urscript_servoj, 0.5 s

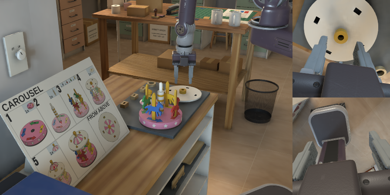R joints -6 14 32 125 0 8 6, 311 -160 988, 0 0 -100, 0 -100 0, 94. L joints 24 42 42 91 -1 5 125, 358 323 845, 0 0 -100, 53 85 0, 48. Torso joints 812. Base. Camera -824 1118 1422, 80 -42 -42, -47 -88 -1
servoj([-0.1113, 0.2430, 0.5638, 2.1871, -0.0015, 0.1477, 0.1125]) # right
rq_move(0) # right
servoj([0.4221, 0.7306, 0.7312, 1.5939, -0.0172, 0.0875, 2.1798]) # left
rq_move(124) # left
set_torso([0.812])
set_base([0.000, 0.000, 0.0000])

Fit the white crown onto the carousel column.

servoj([-0.1111, 0.2445, 0.5633, 2.1853, -0.0005, 0.1493, 0.1115]) # right
servoj([0.4179, 0.7975, 0.7462, 1.5446, 0.0226, 0.0417, 2.1433]) # left
set_base([0.000, 0.000, -0.0001])
